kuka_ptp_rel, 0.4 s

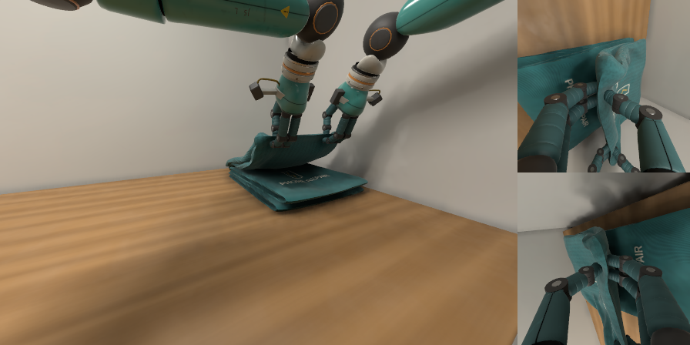R joints 126 63 -107 83 91 -41 -145, 718 -196 145, 58 16 -80, -77 -23 -60, 2, tips 0 -9 143, 12 10 145, -12 10 145. L joints 118 24 -78 74 -121 90 92, 639 -44 146, 57 16 -80, 77 22 60, 3, tips 0 8 142, 12 -12 146, -12 -12 146. Torso joints 405. Base. Head 0 15. Camera 192 0 181, 97 0 -26, 0 -100 0

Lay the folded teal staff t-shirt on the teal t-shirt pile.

R: PTP_REL {A1 0.12, A2 1.21, A3 -2.66, A4 3.24, A5 -1.22, A6 1.06, A7 2.36}
R: GRIP(0.0)
L: PTP_REL {A1 -1.47, A2 -1.01, A3 -0.28, A4 1.48, A5 0.10, A6 0.26, A7 2.30}
L: GRIP(0.0)
